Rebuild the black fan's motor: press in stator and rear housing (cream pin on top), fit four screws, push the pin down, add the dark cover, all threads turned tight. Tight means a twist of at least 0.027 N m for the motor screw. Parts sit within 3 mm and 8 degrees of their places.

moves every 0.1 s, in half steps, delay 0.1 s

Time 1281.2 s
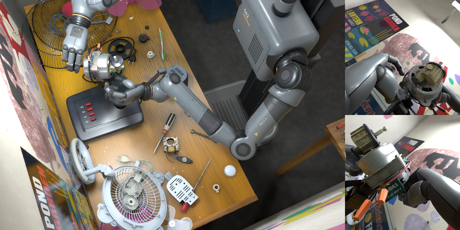C568 R431749389474580445499443418000t516544622i524552624m506549623r486543556e504745496 L457755379411469534523535591007t517470607i525438609m506456574r487460566e577792338

Rt504521491i499490496m500491495 L502498501
R503498502t504522489i499490495m500491494
Rt502510496i500495498m500496498
Rt500499500i500501500m500501500
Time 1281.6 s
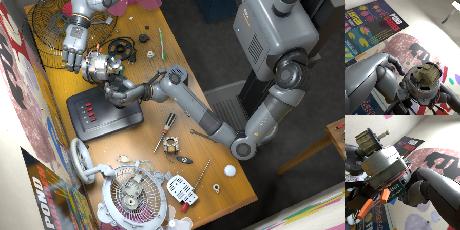C568 R431749389474580445498443418000t516544622i524552623m506549623r486543556e504745496 L457755379411469534522535591007t517470607i525438609m506456574r487460566e577792338

Rt500499500m500501500
R503498502t500499500i500502500m500502500
Rt500498500i500502500m500502500
Rt500496500i500504500m500503500
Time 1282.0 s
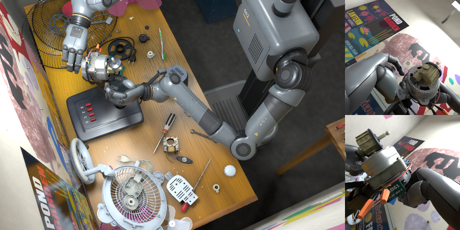C568 R431749389475580445498443418000t516542623i524554624m506552624r486543556e504745496 L457755379411469534522535591007t517470607i525438609m506456574r487460566e577792338

Rt500490500i501511500m500510500r500498504
Rt501491501i501513501m500512500r500499505
Rt501493501i501513501r500499505
Ri501509501m500503501r500499505
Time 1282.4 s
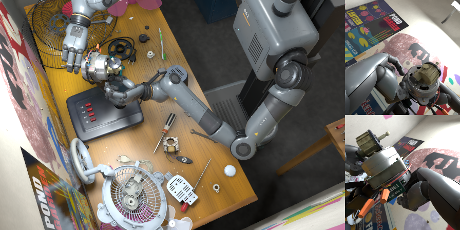C568 R431749389474580445498443418015t516532623i525565624m506563624r487542560e504745496 L457755379411469534523535591007t517470607i525438609m506456574r487460566e577792338

Rt500498500r500499505
Ri500501500r500499504
Ri500499500
Ri500498500
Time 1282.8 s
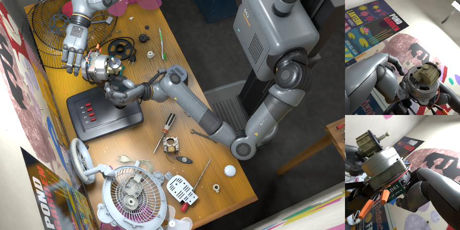C568 R432749389475580445498443418021t517530623i526570625m506564625r487540566e504744496 L457755379411469534522535591007t517470607i525438609m506456574r487460566e577792338

R500500500502502501500i500497501r500500501
R499498502503504499500i500497501
R496494502503506499500i500496500
R493492503501508498500e501482505
R491490504502510497500i500497499
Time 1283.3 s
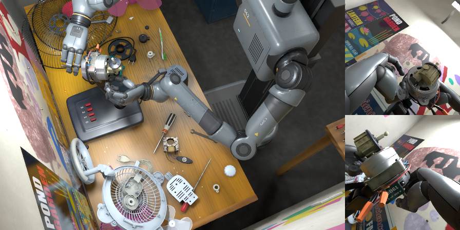C568 R431748389473581447495444417019t517530623i525567625m506564625r487541567e504742496 L457755379411469534522535591007t517470607i525438609m506456574r487460566e577792338

R492490505504510498500
R495492504503508499500
hold
hold
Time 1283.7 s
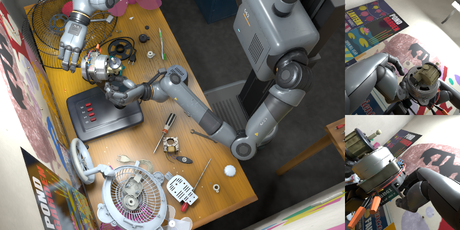C568 R429747390471582450489446417018t517530623i525565624m506564625r487541567e504740497 L457755379411469534522535591007t517470607i525438609m506456574r487460566e577792338

hold
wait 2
R501502498
hold
R500502500
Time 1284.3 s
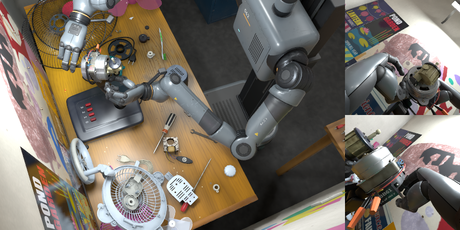C568 R429747390471582450489446417018t517530623i525565624m506564625r487541567e504740497 L457755379411469534522535591007t517470607i525438609m506456574r487460566e577792338

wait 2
Rt500503500i500497500m500496500
Rt500504500i500496500m500495500
R500498500i500496500m500494500
Rt500504500i500496500m500494500
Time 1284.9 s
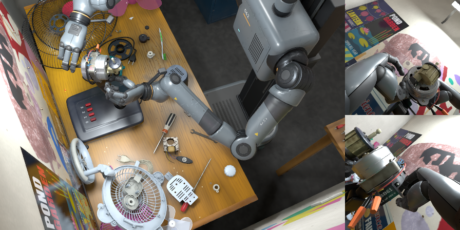C568 R429747390471582450489446417012t517533623i525561624m506560625r487541567e504740497 L457755379411469534522535591007t517470607i525438609m506456574r487460566e577792338

Ri500496500m500494500
Rt500504500i500496500m500499499
Rt500499500i500495500m500500499
Ri500495500
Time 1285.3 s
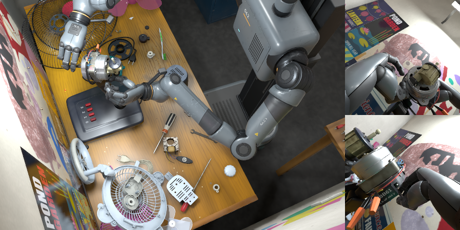C568 R429747390471582450489446417005t517535624i524557625m506557625r487541567e504740497 L457755379411469534522535591007t517470607i525438609m506456574r487460566e577792338

Rt500502499i500499499m500498499
Rt502515496i500494497m500493497r500500498
Rt503526490i499489495m500488494r500500497
Rt504530486i499485493m500485492r500500497
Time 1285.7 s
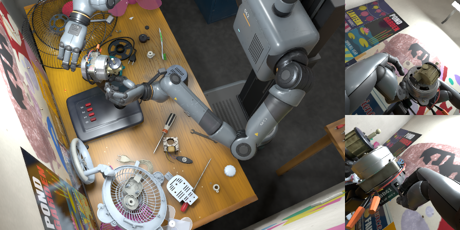C568 R429747390471582450489446417002t517537623i524554624m506556624r487541566e504740497 L457755379411469534522535591007t517470607i525438609m506456574r487460566e577792338

Rr500500497
Ri499487494r500500497
Rm500490495r500500497
Rr500500497
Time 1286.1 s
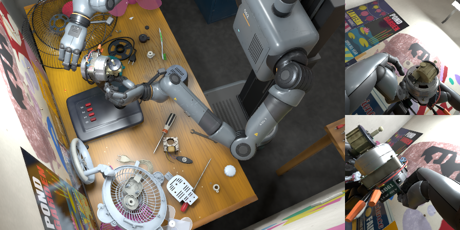C568 R429749390472582451489446416000t517541622i524550622m506551622r487541562e504740497 L457755379411469534523535591007t517470607i525438609m506456574r487460566e577792338

Rt504526488r500500497
Rm500490494
Rt504526487r500501498
Ri499489495
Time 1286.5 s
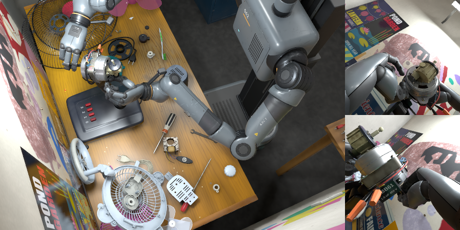C568 R429749390472582451489446416000t516541622i524550622m506551623r487541558e504740497 L457755379411469534523535591007t517470607i525438609m506456574r487460566e577792338

Rr500501499
Rr500501499
Rr500501499
Rt505526487
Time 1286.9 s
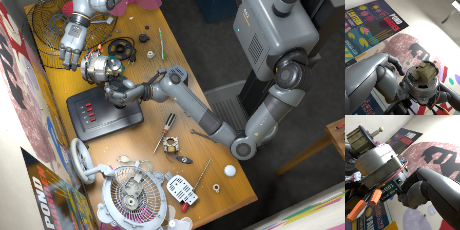C568 R429749390472582451489446416000t516542622i524550622m506551623r487542557e504740497 L457755379411469534523535591007t517470607i525438609m506456574r487460566e577792338

hold
Rt503518493i499493497m500493497
R501490503t501504498i500498499m500498499
R501494503t500499500i500501500m500501500
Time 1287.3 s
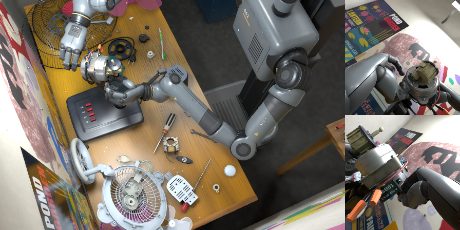C568 R429749390472582451489446417000t517541622i524550623m506551623r486543556e504740497 L457755379411469534522535591007t517470607i525438609m506456574r487460566e577792338

R502494501500500500500t500499500i500502500m500501500
Rt500499500i500502500m500502500
Rt500499499i500503500m500502499
Rt500495500i501507501m500508500r500499503
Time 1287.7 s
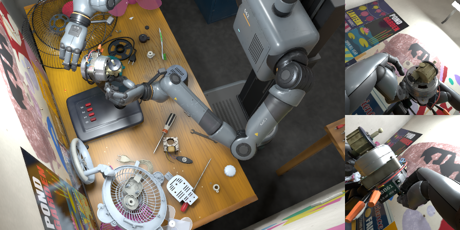C568 R429748390472582450489446417000t517537623i524552623m506553623r486543556e504740497 L457755379411469534522535591007t517470607i525438609m506456574r487460566e577792338

R499498502501500498500t500493500i501508501m500508500r500498506
R498498503500502496500t500493501i501507502m500507502r500498506
R496498502502504492500t500497501r500499506
R495498504503504490500i500502501r500500504
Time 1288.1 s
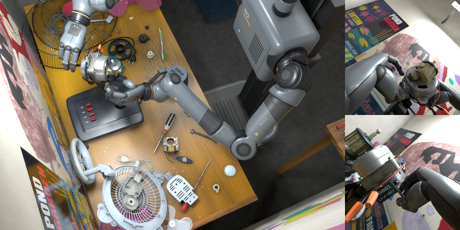C568 R429748391473583451487446417015t516530623i525561624m506562624r487540563e504740496 L457755379411469534522535591007t517470607i525438609m506456574r487460566e577792338

R495494504505504489500i500501500m500501500r500500503
R494494506503504490500
R498496503501502494500
hold
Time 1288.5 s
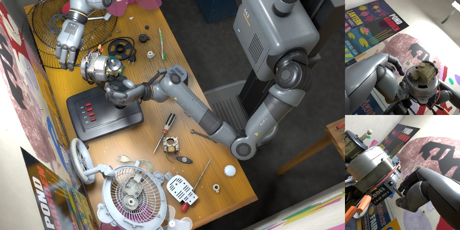C568 R428747392478586454481450416016t516530624i525563625m506563625r487540566e504738495 L457755379411469534522535591007t517470607i525438609m506456574r487460566e577792338

hold
R501496503
R501494505
hold
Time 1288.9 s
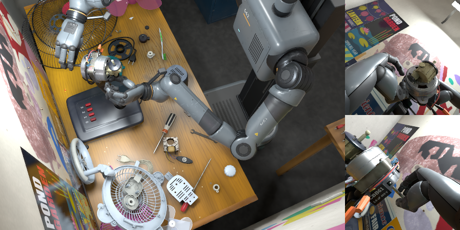C568 R428746392479586453480450416016t516530624i525563625m506563625r487540566e504738495 L457755379411469534522535591007t517470607i525438609m506456574r487460566e577792338

R501498503
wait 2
Rt500503500i500497500m500497500
Rt500505500i500495500m500495500
Rt500505500i500495500m500495500
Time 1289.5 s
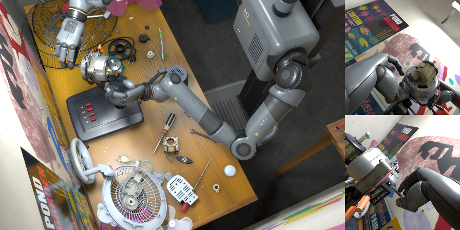C568 R428746392479586453480450416013t516532624i525561625m506562625r487540566e504738495 L457755379411469534522535591007t517470607i525438609m506456574r487460566e577792338

Rt500505500i499495500m500495500
Rt500505500i500499500m500495500
Rt500505500m500499500
Rt501506498i500495498m500497498
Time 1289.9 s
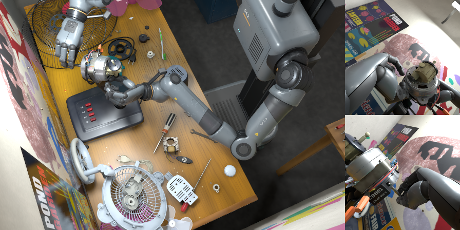C568 R428746392478586453480449416005t516536624i524558625m506557625r487540566e504738495 L457755379411469534522535591007t517470607i525438609m506456574r487460566e577792338

Rt502512495i499491497m500494496r500500497
Rt502517493i499488496m500491495
Rr500500497
Rr500500497
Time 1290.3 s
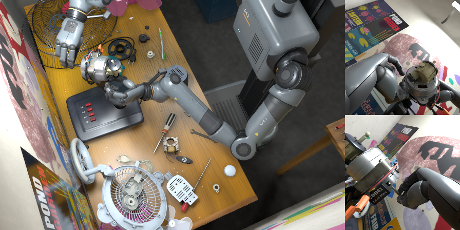C568 R428746392479586453480450416002t516538623i524557625m506556624r487540564e504738495 L457755379411469534522535591007t517470607i525438609m506456574r487460566e577792338

Rm500492497r500500497
Rr500500497
hold
Rr500501497
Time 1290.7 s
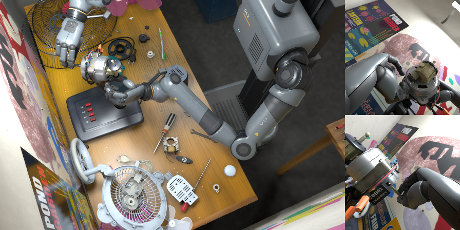C568 R428746392478586453480450416002t516538623i524556625m506556624r487540560e504738495 L457755379411469534522535591007t517470607i525438609m506456574r487460566e577792338

hold
hold
Rr500501499 L492498498502508501500t500501500
L484498495502518504500t501497499i500504498m500500499r500500499
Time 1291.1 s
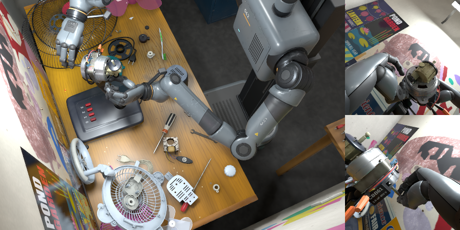C568 R428746392478586453480450416002t516537623i524556625m506556624r487542557e504738495 L457755379412468536524535591007t517470607i525438609m506456574r487460566e577792338

L479498492502522504500t500499500i500501500m500500501r500500501e496482484
L481498493501520503500t501498499i500503499m500500501r500499500
L488498497500512500500t501492497i499507497m500500498r500499498
Lt500500501i500499501m500499500r500500501
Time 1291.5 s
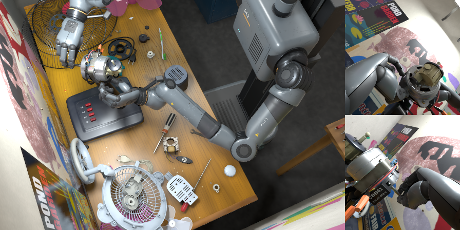C568 R428746392478586453480450416002t516537623i524556625m506555624r487542557e504738495 L453754378418466547536534587001t518467606i525443607m506456574r487459566e576789335

L501500498500500500500i500496502m500500501r500501501
hold
L500500500
hold
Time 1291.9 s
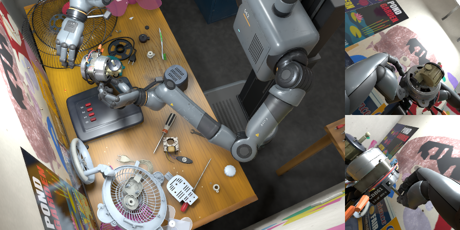C568 R428746392478586453480450416002t516537623i524556625m506555624r487542557e504738495 L453754378418466547536534587004t517469608i525439609m506456575r487460567e577789335

hold
hold
L497502501
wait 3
L496500502510492492500t500494500i500505500
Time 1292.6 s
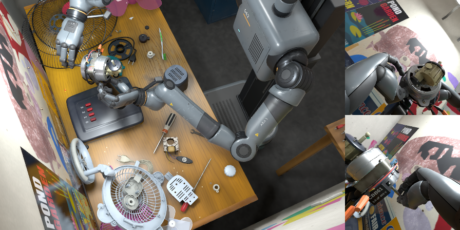C568 R428746392478586453480450416002t516537623i524556625m506555624r487542557e504738495 L453755378418466547536534587004t517469608i525439609m506456575r487460567e576789336

L492502505518484483500
L493502508512488484500t500495500i500505500
Rt503518493m500494497r500501499 L493500503503494490500t499502500i499505500
Li499505500
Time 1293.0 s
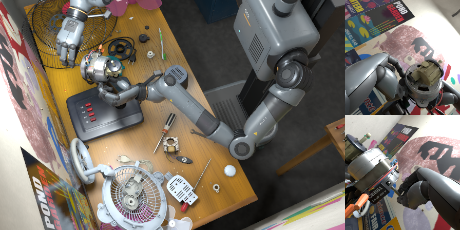C568 R428746393478586454480450416002t516537623i524556625m506555624r487542557e504738495 L452755379412471538531524592000t518463607i525444609m506456575r487460567e574789338

L496500500497498498500t500497499i500505497m500500498r500500499
L495500501479502504500t501489496i499508494m500500497r500500497
L494498499461506507500t502484492i499512490m500500497
L495498497451506508500t502485493m500500497r500500497
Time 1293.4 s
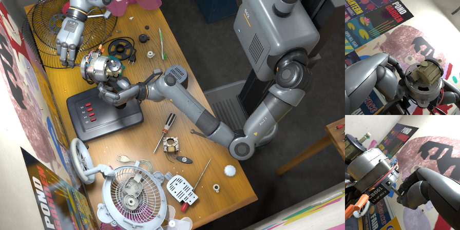C568 R428746393478586454480450416002t516537623i524556625m506555624r486543556e504738495 L452755378413474541531533589000t518464606i525446609m506456573r487460565e575787335

L495496497448506508500t502484492i499514490m500500497r500500497
L494496499447506510500i499514491m500500497r500500497
L494496499452506510500m500500497r500500497e503468476
L495496501469504505500
